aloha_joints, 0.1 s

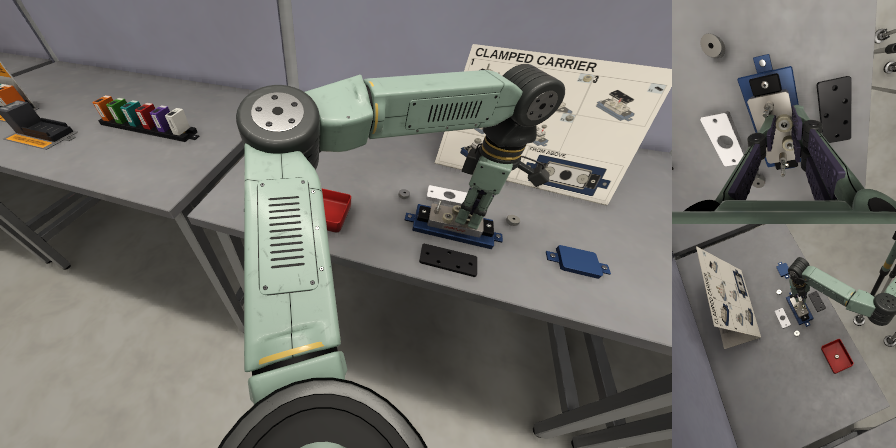R joints -10 108 89 95 71 90 42, 633 -332 65, 0 0 -100, -80 60 0, 20. Torso joints 619. Camera 235 -8 498, 68 -7 -73, -11 -99 0
[-0.174, 1.893, 1.549, 1.653, 1.244, 1.563, 0.729, 0.17, 0.619]

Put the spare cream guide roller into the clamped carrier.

[-0.175, 1.885, 1.557, 1.659, 1.252, 1.554, 0.726, 0.00, 0.619]
